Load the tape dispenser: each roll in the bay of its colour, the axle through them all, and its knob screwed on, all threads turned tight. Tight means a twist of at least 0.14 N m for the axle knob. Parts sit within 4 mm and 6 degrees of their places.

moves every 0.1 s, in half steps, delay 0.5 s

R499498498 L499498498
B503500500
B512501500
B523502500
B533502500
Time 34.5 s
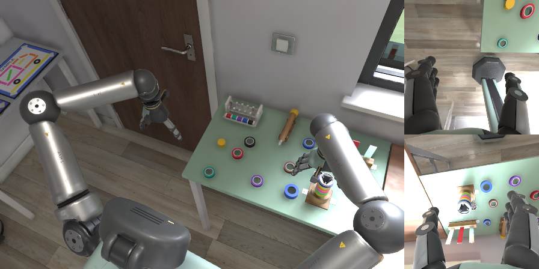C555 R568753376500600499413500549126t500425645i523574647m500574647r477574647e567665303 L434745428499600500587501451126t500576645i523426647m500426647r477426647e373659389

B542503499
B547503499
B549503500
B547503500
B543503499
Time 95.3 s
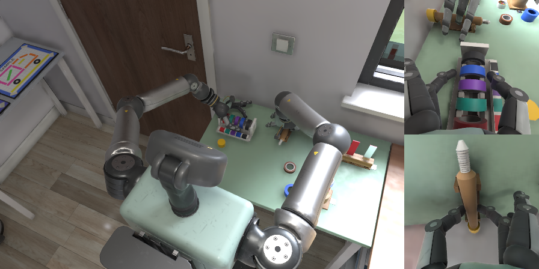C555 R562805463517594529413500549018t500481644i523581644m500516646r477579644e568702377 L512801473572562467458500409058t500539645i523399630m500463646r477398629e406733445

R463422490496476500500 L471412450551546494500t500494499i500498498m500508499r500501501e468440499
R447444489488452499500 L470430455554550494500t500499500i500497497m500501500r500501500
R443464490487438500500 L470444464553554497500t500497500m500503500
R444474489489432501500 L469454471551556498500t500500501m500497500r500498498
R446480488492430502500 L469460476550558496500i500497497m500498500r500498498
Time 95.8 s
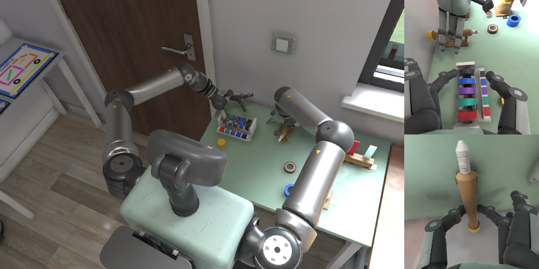C555 R560795462516594530413500549018t500481644i523578645m500516646r477578645e569698376 L510779466569566469446517417053t500537645i523400632m500466646r477397629e398723445

R446482488495432503500e488480502 L470468477548558497500
R442486488497432504500e486482503 L469474480546560498500r500496496
R442486488500432504500e487488505 L469478485545562499500i500497498r500496496
R442490488503432505500e488492504 L471484488543562500500
R437490488505430506500 L472488490543564500500i500496497
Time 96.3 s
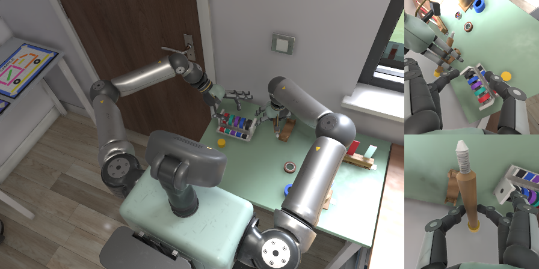C555 R546783460502597526400502500018t500481644i523578645m500516646r477578645e567687375 L500763457558577474419550470048t500534645i523401632m500468646r477401632e390709444

R434492485506434508500 L472492494539564502500
R426494484509436509500 L471496497538566503500i500499499
R420496486508450507500 L472502499536568504500e512458496
R419496484507466505500 L472506503534568505500e513456495
R436496486504484503500 L472508508532568506500i500498498e518458495
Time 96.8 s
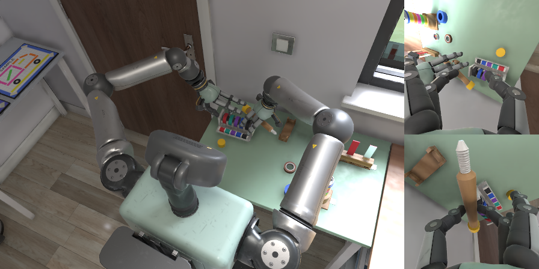C555 R529780457483596520420498440018t500481644i523578645m500516646r477578645e564682375 L491758453545587479423550540049t500535645i523399631m500467646r477401632e388699443

R456496489 L474516511531570507500e520462496
R478496493501500502500 L478522518529572507500
R494498497 L480530526524570508500
L484538533521564509500
L488544538518558509500
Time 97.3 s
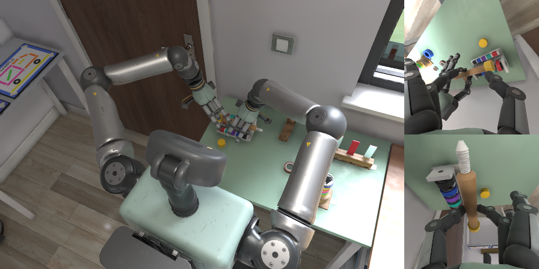C555 R508779454469594515456500410018t500481644i523578645m500516646r477578645e560681377 L483758454531594485466526590049t500535645i523399631m500467646r477401633e390690441

L494538532514542504500
L497528524508524503500
L499512512504510503500
L501502502
hold
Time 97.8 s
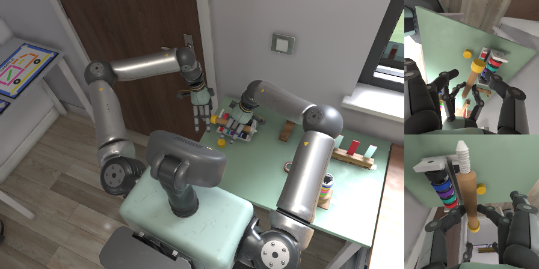C555 R504779453468594515456500410018t500481644i523578645m500516646r477578645e558681378 L477767462516598491527504596049t500535645i523399631m500467646r477401633e396684442

hold
L505506493502502499500
L511514487
L517520484
L521522484499500498500t500498499i500498498m500501500e516504505
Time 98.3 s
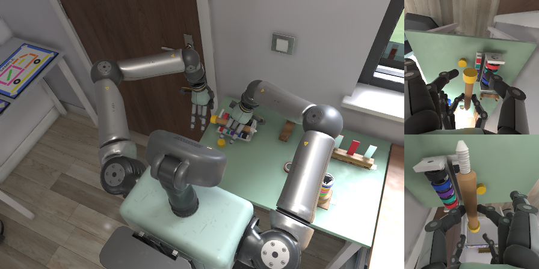C555 R504779453468594515456500410018t500481644i523578645m500516646r477578645e558681378 L476772467512599493543501590049t500535645i523399631m500467646r477401633e400685443

L519520488t500494499m500505500e516506505
L513510491t500491500m500508501
L508504494t500489500m500510500
Lt500497499i500498498m500504499r500496497
Lt500486496i500500499m500520493r500498499
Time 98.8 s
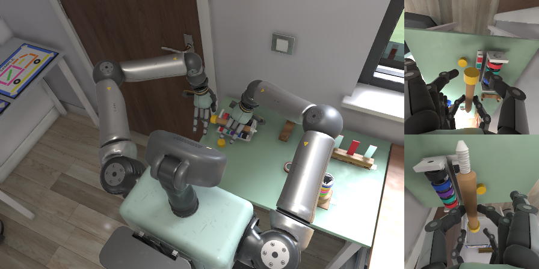C555 R504779453468594515456500410018t500481644i523578645m500516646r477578645e558681378 L479776465513599494544500590049t500535645i523399631m500467646r477401633e401687444

Lt500475490i500502502m500536483r500502501
Lt500467484i500505504m500545473r500506505
Li500505504m500544474r500507505
Lt500467484i500506504m500545473r500505504
Lt500468485i500505504
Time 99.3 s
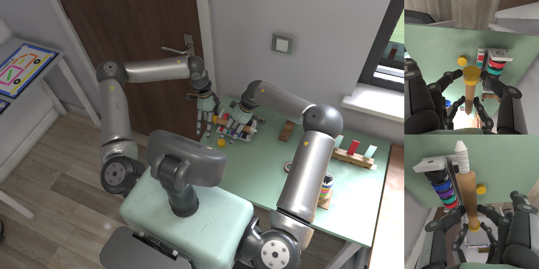C555 R504779453468594515456500410018t500481644i523578645m500516646r477578645e558681378 L481779464513599494544500590033t500526645i523400632m500476646r477400631e404687445

Rt500513495m500482493 Li500504503r500501501
Rt500504498m500494498 Li500505503
Rt500499500m500500499 Li500502501
Rm500500499
Rt500499500m500500499 Li500503501r500501500
